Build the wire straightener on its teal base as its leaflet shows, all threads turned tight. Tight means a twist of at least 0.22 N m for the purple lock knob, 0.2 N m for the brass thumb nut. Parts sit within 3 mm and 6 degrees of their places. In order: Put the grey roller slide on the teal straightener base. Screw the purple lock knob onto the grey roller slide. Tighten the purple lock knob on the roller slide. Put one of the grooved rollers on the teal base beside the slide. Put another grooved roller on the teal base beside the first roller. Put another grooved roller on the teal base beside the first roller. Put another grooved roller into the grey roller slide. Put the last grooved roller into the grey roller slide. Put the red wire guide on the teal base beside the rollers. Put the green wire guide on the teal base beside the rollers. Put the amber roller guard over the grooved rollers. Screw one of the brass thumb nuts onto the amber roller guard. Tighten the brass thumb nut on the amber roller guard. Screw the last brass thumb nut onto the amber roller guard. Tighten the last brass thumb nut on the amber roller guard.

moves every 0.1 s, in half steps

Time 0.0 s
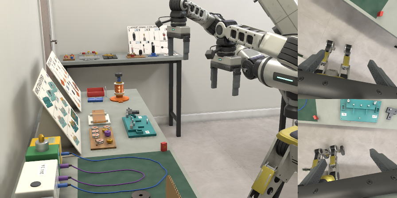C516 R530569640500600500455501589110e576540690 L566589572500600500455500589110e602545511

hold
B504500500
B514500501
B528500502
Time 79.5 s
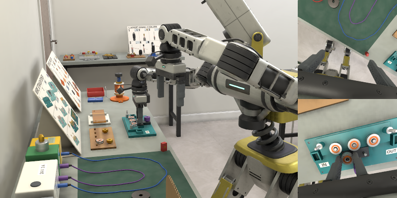C516 R489642645500600500483500599029e548603682 L516589544500600500453500588110e554545484

R500510500
R500510500
R500510500
hold
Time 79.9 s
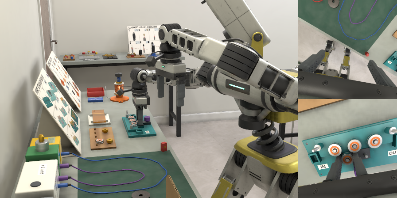C516 R488644645499600500483500599029e549603682 L516589544500600500453500588110e554545484

hold
R500502500500500500510
R500502500500500500505
hold
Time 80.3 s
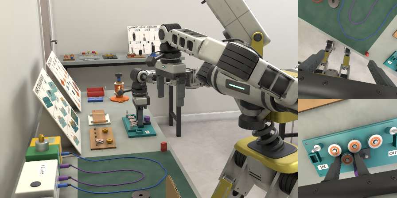C516 R488644645499600500483500599034e549603682 L516589544500600500453500588110e554545484

hold
R500496500
R500480500
R499458498
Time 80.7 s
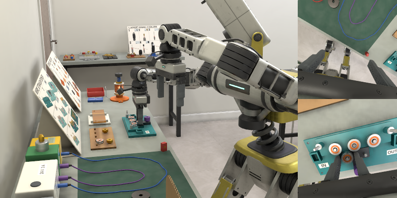C516 R489641645499600500483500599034e549603682 L516589544500600500453500588110e554545484

R500432497
R501412494
R499404478
R498408460e446446500
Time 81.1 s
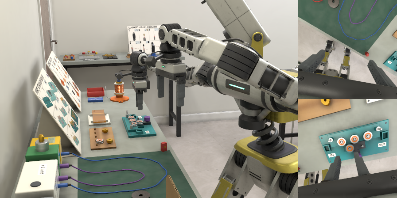C516 R488623642499600500483500599034e542600681 L516589544500600500453500588110e554545484

R498422437e436432495
R499436421500500497500e431434487
R498446412
R497452408
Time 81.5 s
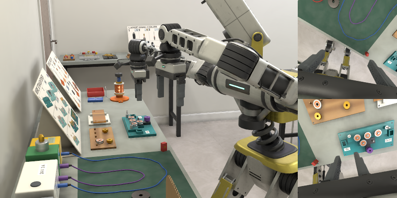C516 R488609625500600500483500599034e528585679 L516589544500600500453500588110e554545484

R497456408
R496458414
R497468432
R500478453
